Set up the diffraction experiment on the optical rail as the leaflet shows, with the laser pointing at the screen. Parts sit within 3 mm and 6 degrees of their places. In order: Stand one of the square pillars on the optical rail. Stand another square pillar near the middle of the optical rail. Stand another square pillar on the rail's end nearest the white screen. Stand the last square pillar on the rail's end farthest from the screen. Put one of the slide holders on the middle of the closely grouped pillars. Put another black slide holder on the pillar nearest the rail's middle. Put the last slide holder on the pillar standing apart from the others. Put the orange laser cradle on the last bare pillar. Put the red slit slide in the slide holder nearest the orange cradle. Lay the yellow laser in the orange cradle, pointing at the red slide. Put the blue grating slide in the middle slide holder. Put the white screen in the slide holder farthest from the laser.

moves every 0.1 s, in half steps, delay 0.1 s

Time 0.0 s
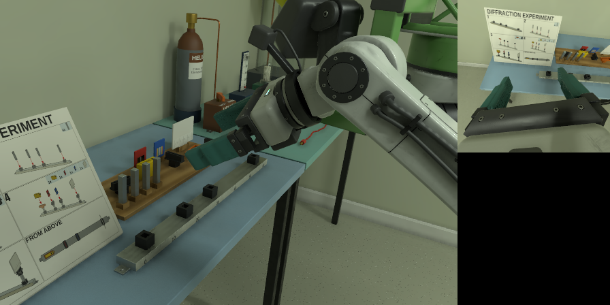C522 R494557392426555538531477592094e593567326

hold
R500496500
R500484500e500486500
R500470500e500470500
R500458500e500458500
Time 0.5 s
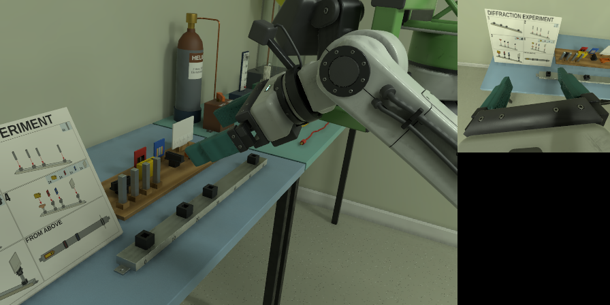C522 R494555392426555538531477592094e593566326

R500448500e498450500
R502444500e496448499
R502456500e500456500
R500460500e500460500
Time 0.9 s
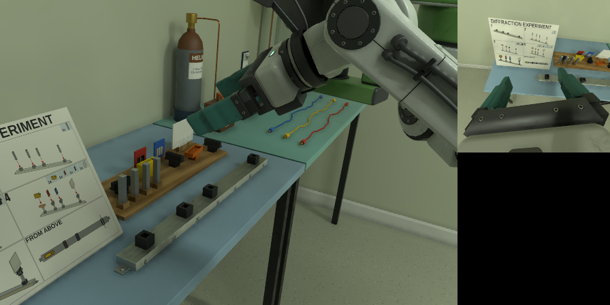C522 R494544392426555539531477592094e593556326

R500460500e500460500
R500462500e500464500
R500462500e500462500
R500464502e500464500
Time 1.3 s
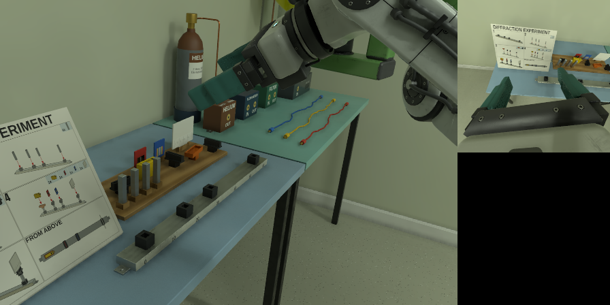C522 R494536392426555539531477592094e593548326

R500460500e500462500
R500460500e500460500
R500466500e502466500
R500478500e504474503
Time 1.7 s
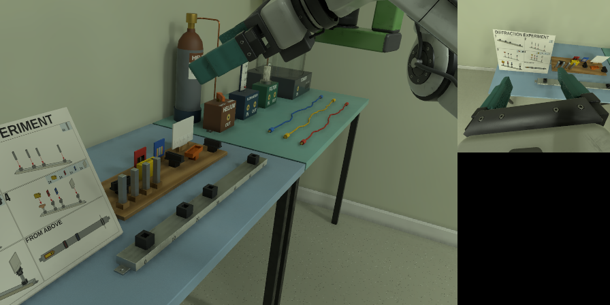C522 R494528392426555539531477592094e593539326

hold
hold
hold
hold
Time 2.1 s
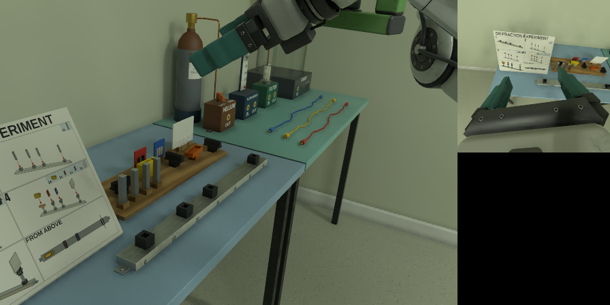C522 R494526392426555539531477592094e593536326

hold
hold
B503496502
B508488507
B516478512
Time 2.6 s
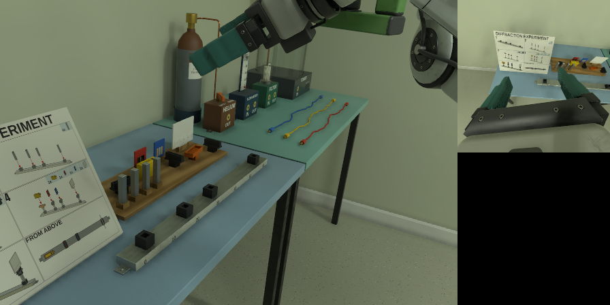C522 R494526392426555538531477592094e593536327

R502498502 B523468517
B529461522
B533456525
B535452526
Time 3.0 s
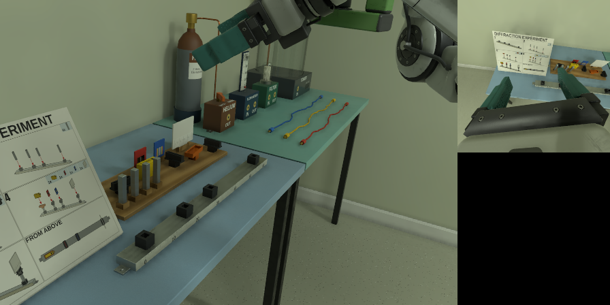C522 R494526401424555535526477594094e596536340

B536451527
B535452527
B532456524
B528462521
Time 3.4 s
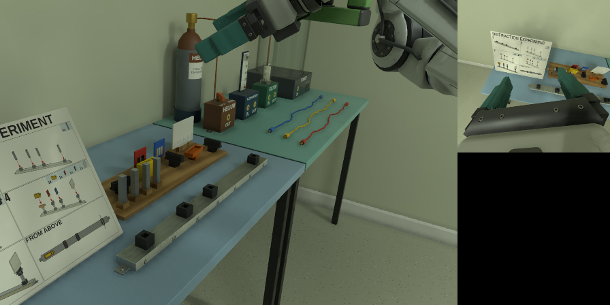C522 R492526413422555529519477595094e599536362

B522470517
B514480511
B507490505
hold
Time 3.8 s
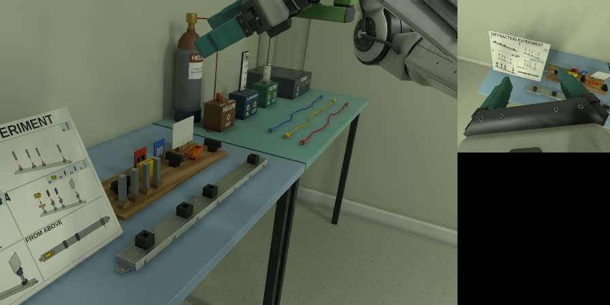C522 R491526423420555524513477597094e600536376

hold
hold
hold
hold
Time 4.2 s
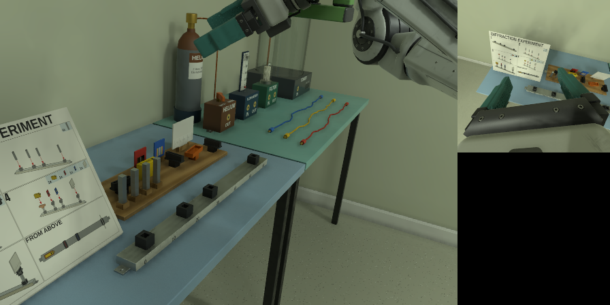C522 R490526423420555524513477597094e600536377

R493512505498502498500
R485528513
R474552521497504495500
R464570530495508493460e460516494
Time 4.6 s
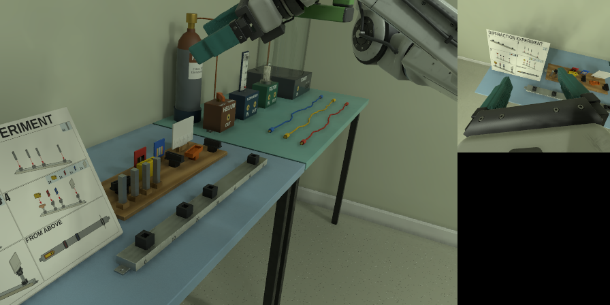C522 R488530425421556524514478597094e599537377

R454584536494510491460e446516494
R452592540494510489460e442522493
R452596540494508489460e435526498
R452596540492508488460e433528499
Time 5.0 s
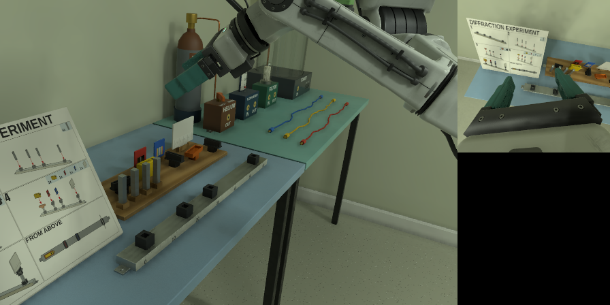C522 R479548432427563527519481596079e588541376

R451594542492510490460e428524505
R451594546492512488465
R451588554490512486500
R450582562489512484500
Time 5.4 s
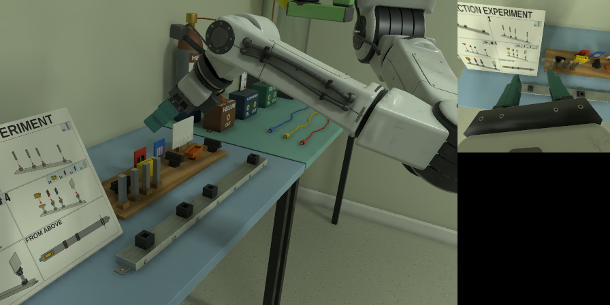C522 R468569442435570529525484595054e573547376

R452574570485514483500
R453566576483516481500
R456556583483516481500
R457548585481516480500
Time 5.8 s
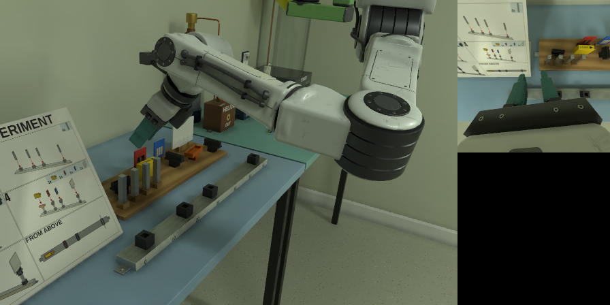C522 R457584457448581527534491594030e548547381

R461542586481516480500
R461540584481514480500
R465544575483512481500
R470548563485510485500
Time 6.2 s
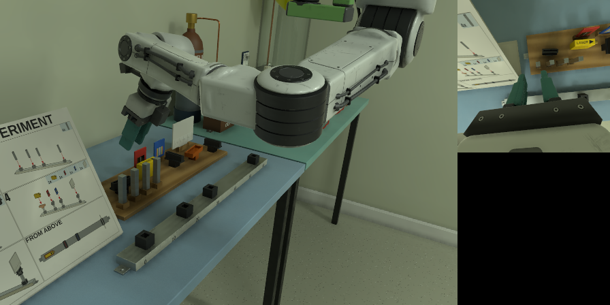C522 R449594475464591520543497590030e522543394

R480544539491506492500
R490536519496504497500
R497520504
R500506502500500500500
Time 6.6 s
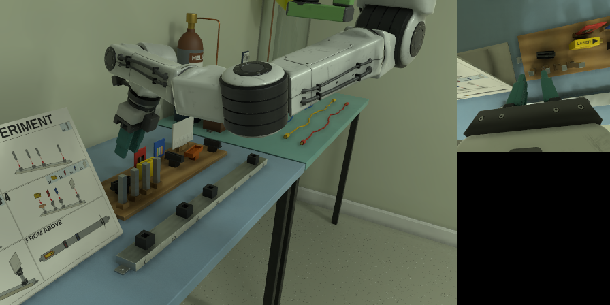C522 R445603482470594516547500588030e510544405

hold
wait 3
R500498498
hold
hold
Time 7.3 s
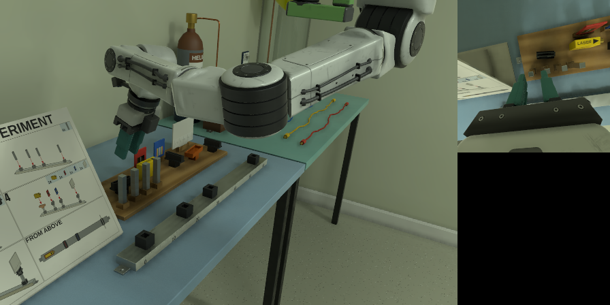C522 R445603482470594516547500588030e510545405

hold
R498510498
R495524495
R491542492
R489554492e503524507
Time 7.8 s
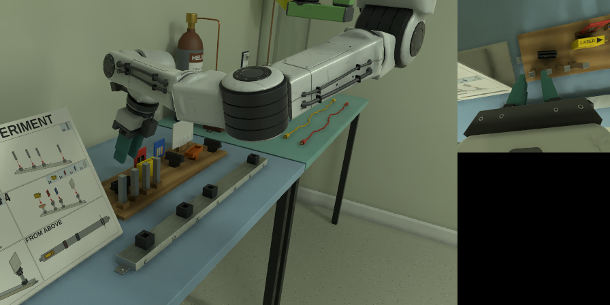C522 R444606481470594516547500588030e511546405

R493562495e502526509
R496560497500500500478
R500548500
R502532500
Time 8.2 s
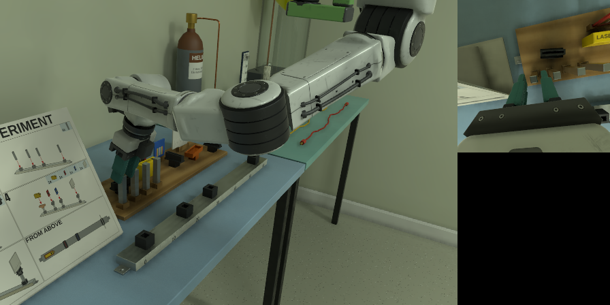C522 R443619480470594516547500588030e512552407

R502516500
hold
hold
hold
R500486500
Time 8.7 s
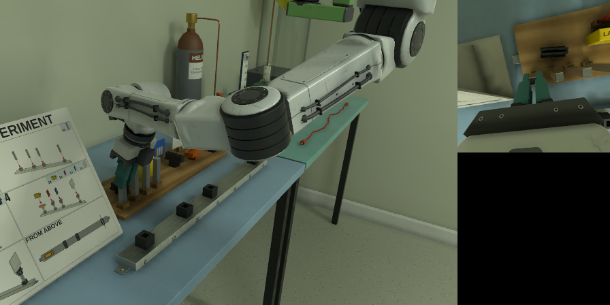C522 R443622480470594516547500588013e512554407

R502470500
R511450498
R525442495
R557454489
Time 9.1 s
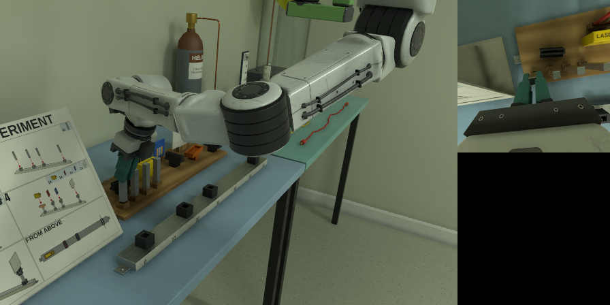C522 R444616480470594516547500588013e512551406

R585474484
R599484480
R602486479
R601488481
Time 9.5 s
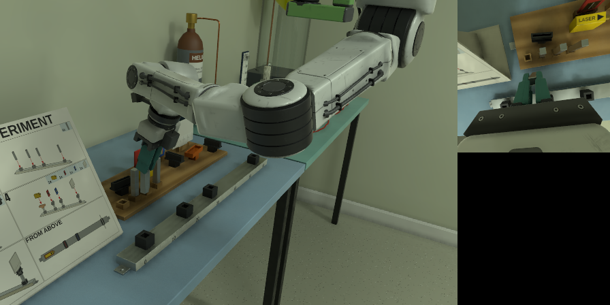C522 R460609477470594516547500588013e520549397

R595490482
R572504485
R547518491
R523526498
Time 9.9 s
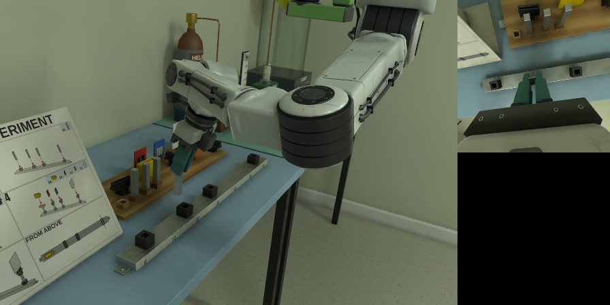C522 R479608473470594516547500588013e532548389

R508524500
R502514500
R500506500
R500500500
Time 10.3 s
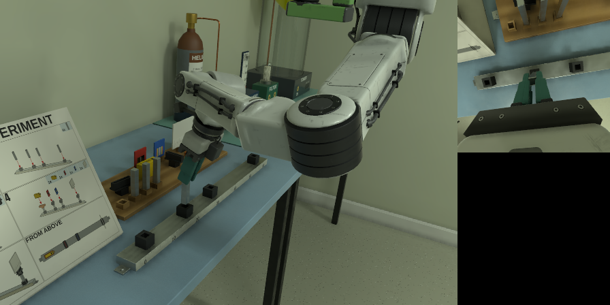C522 R482612473470594516547500588013e534551389

hold
hold
R500500500
R500504498500498500500
R500506498
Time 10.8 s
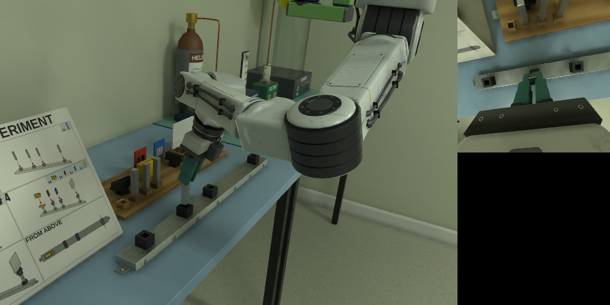C522 R482613473470594516547500588013e534551389

R500508500
R502510500
R502510500
R500510500
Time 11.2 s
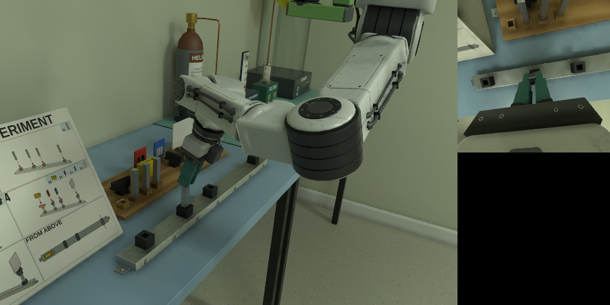C522 R482614473470594516546500589013e534552389

R500510500
R500510500
R500508500
R500508500
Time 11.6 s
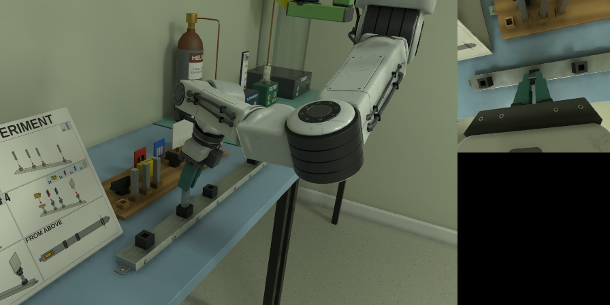C522 R482617473470594516546500589013e535553389

R500510500
R500510500
R502510500
R502508500
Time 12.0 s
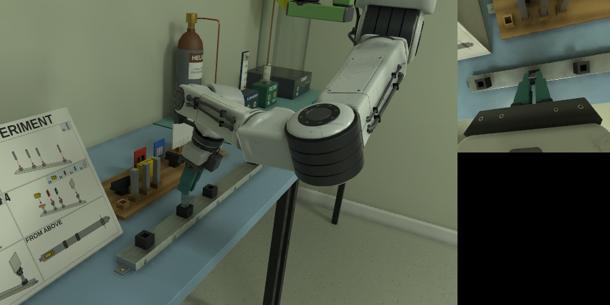C522 R481619473470594516546500589013e535554389

hold
hold
R500500500500500500510
R500500500500500500508
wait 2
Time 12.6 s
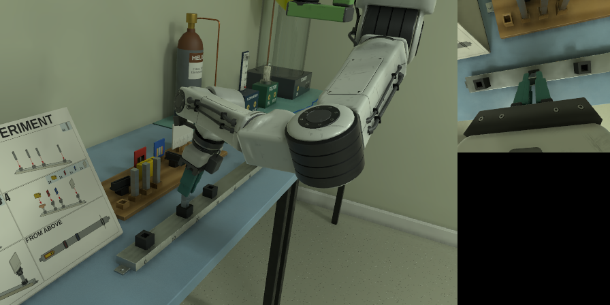C522 R482620473470594516546500589013e535555390

hold
hold
R500498500500500500509
R500488500
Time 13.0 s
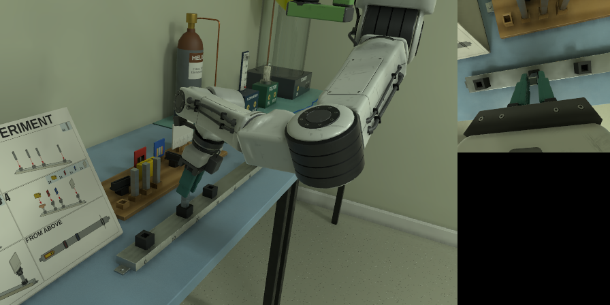C522 R482620473470594516546500589021e535555390

R500474500
R497454504
R490440510
R467448532
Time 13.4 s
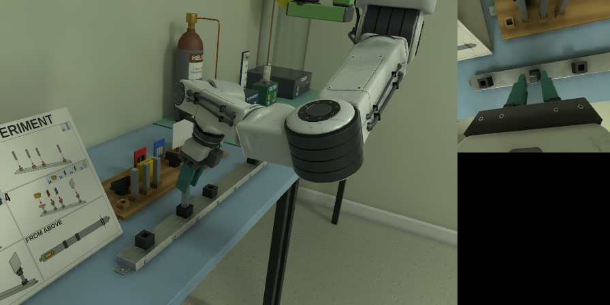C522 R481615473470594516546500589030e534552389

R447466553
R434484567
R430494568498500500500
R428500570
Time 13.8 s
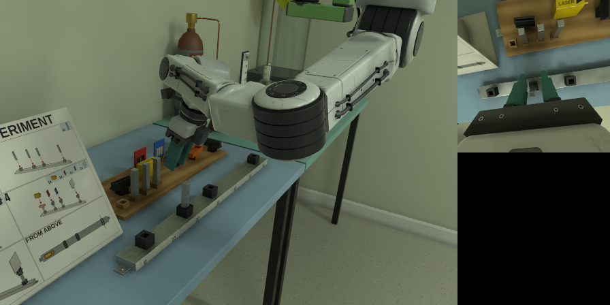C522 R472607483470594516546500589030e520548397

R430502568
R440506560
R452510548
R472518527
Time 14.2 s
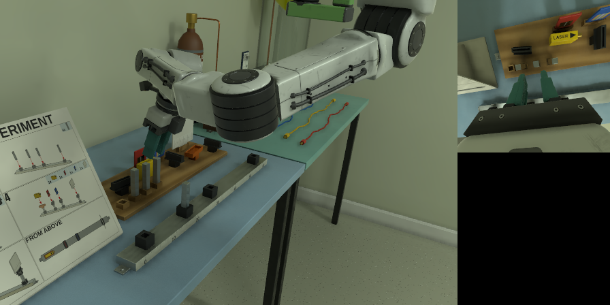C522 R457607497471595515546500589030e506548412

R490524510
hold
R500506498
R500500498
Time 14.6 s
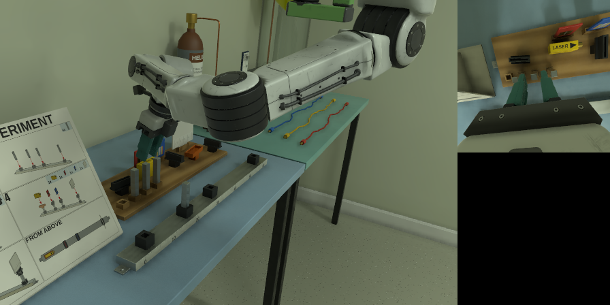C522 R454611501471594515546500589030e504550416

hold
hold
R500508500
R500520500
R500534500
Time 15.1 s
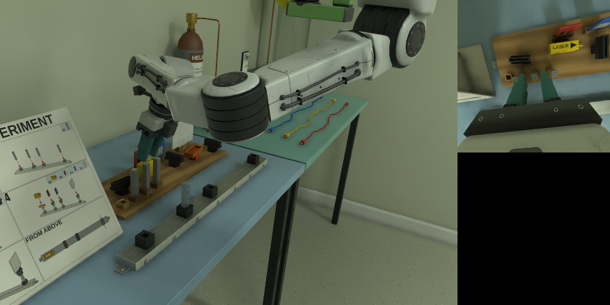C522 R454612500470594515546500589030e504551416

R500542500500502500479
R502540500
R500528500
R502514500
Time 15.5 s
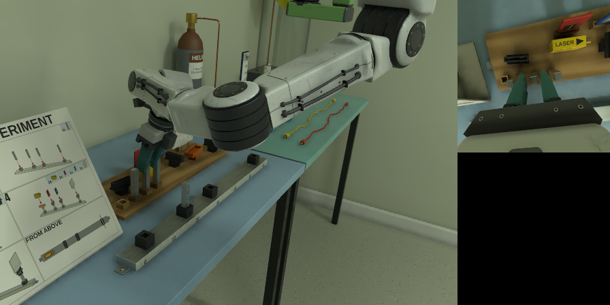C522 R454620500471594515547500588027e505555417

hold
hold
R500486500
R502470500
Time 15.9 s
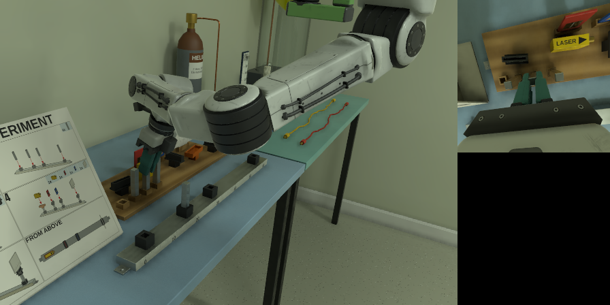C522 R454622500470594515547500588013e506556417

R514450501500500498490
R533442500
R564452498
R592474497
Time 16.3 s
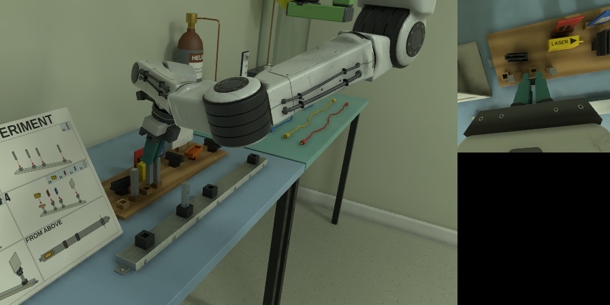C522 R457613500471594515547500588013e505552415

R604486498
R606488498
R606486498500500500500
R602490497
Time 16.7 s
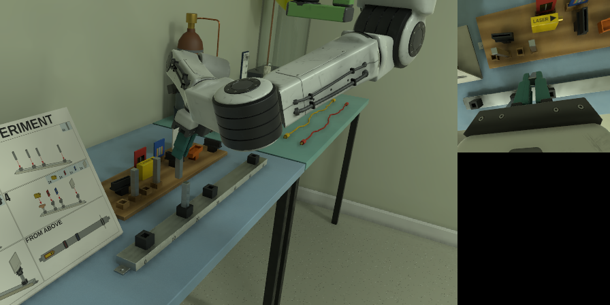C522 R477608500471594516547500588012e510552409

R580502499
R553516500
R526526501
R510526500
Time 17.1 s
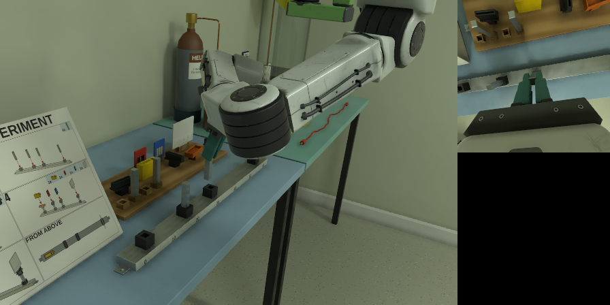C522 R494609499471594516547500588012e512554407

hold
R500504500
hold
hold
hold
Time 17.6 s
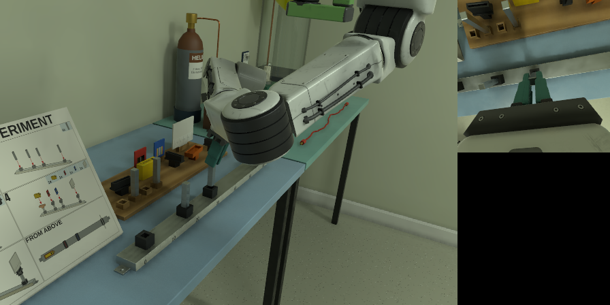C522 R496612499471594516547500588012e513556407

R500502500
R498504500
R498506500
R500508500500498500500
R500510500
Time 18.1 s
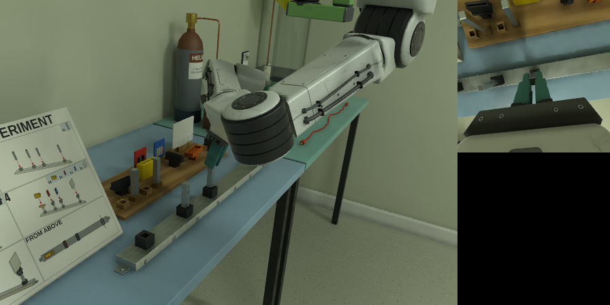C522 R495614499471594515547500588012e513556407

R500510500
R500510500
R500510500500500502500
R500510500
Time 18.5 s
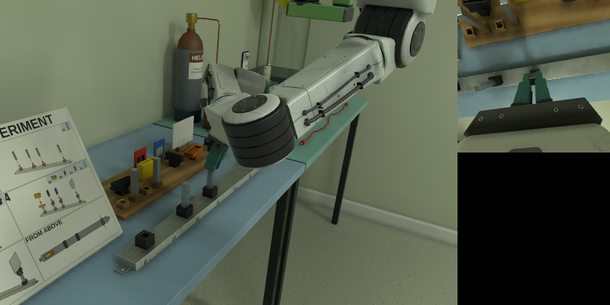C522 R495616499471594515546500589012e514557408

R500508500
R500508500
R500510500
R500510500
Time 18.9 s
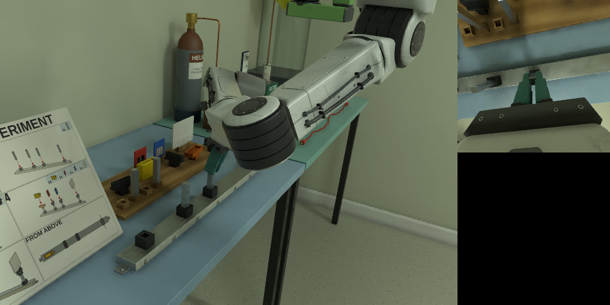C522 R495618499470594515546500589012e514558408

R500510500
R500508500
hold
hold
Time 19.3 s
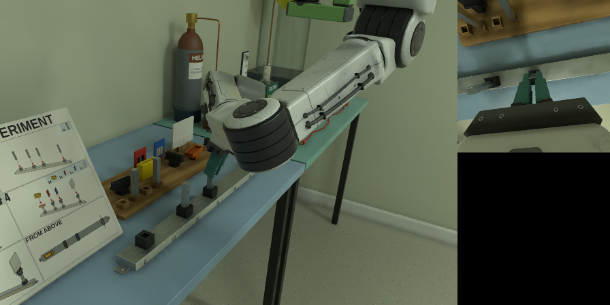C522 R495620499470594515546500589012e514559408

R500502500500500500510
R500502500500500500508
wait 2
R500500500
hold
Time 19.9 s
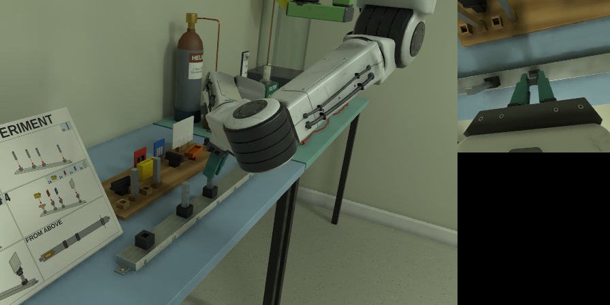C522 R495620499470594515546500589020e515559408

R500492500500500500509
R500480500
R498462502
R491444502e485476503
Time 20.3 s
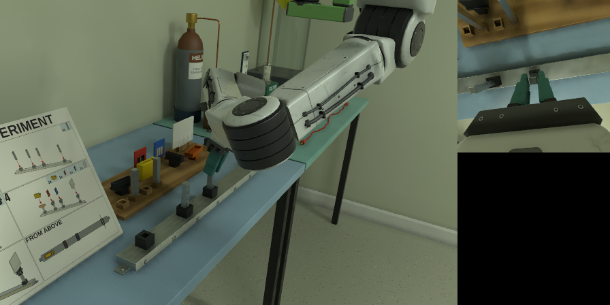C522 R495617499470594515546500589020e514558408

R470440508e480476508
R439452519e470472519
R415468527e464474528
R405482529
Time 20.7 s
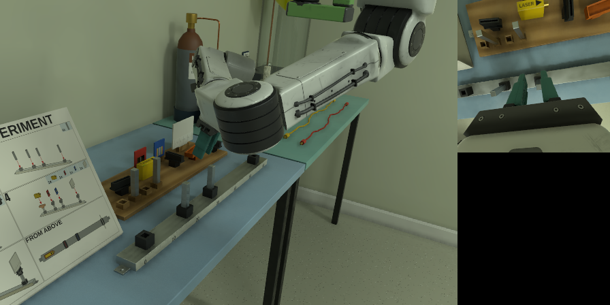C522 R486606502470594515546500589029e510553410

R403490528502500502500
R403492528
R414502526
R435522520
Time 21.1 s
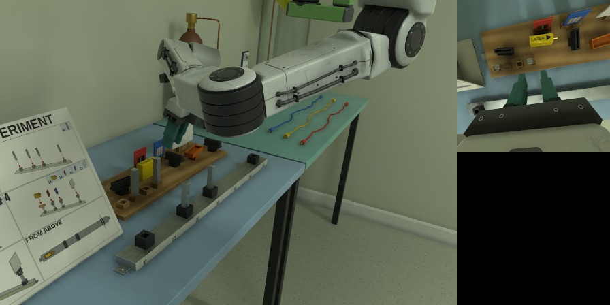C522 R466604508470594515546500589029e503549417

R461534511
R485534503
R498524500
R502512500
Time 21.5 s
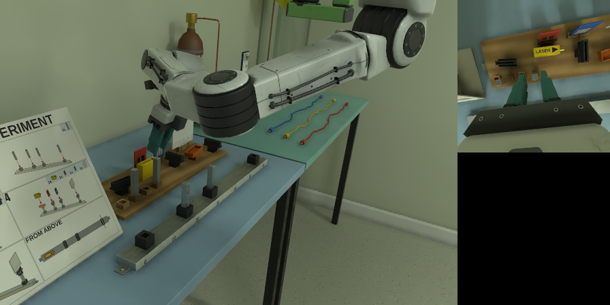C522 R459611510470594516546500589029e500551422

hold
hold
hold
R500508500
R500520500
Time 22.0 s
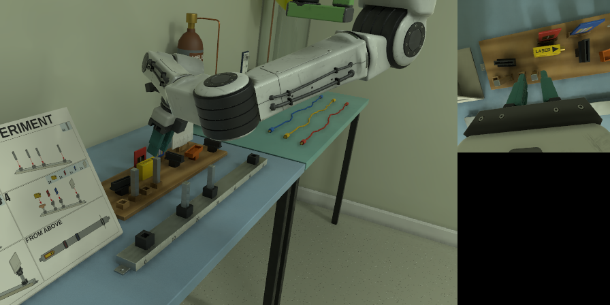C522 R459612510469594516546500589029e501552422

R500536500
R500542498500500500479
R500538498
R502528500
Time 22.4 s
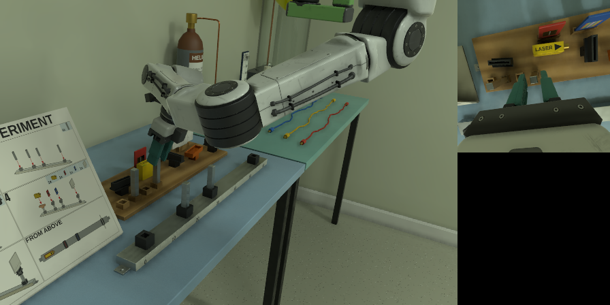C522 R459619510470594516546500589029e502556423

R500514500
hold
hold
hold
R500484500
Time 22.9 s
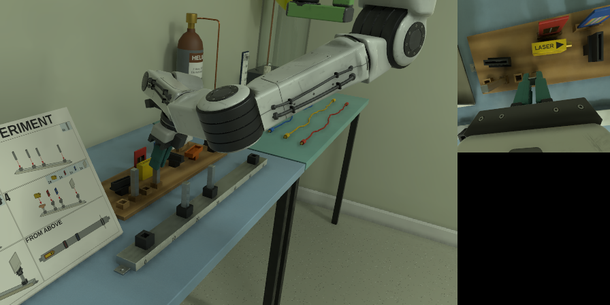C522 R459622510470594516546500589013e503558423

R504466503500500500490
R516448511
R534444525
R561460544
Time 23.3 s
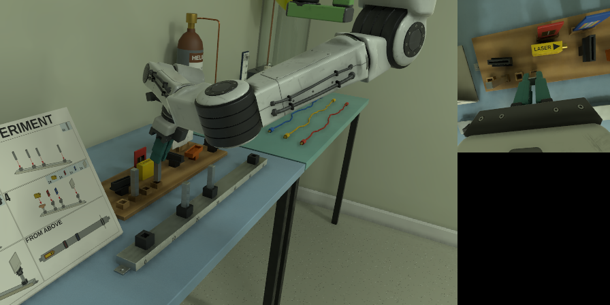C522 R460616511470594516546500589013e502555423

R582480561
R593490567
R595492567
R595494567
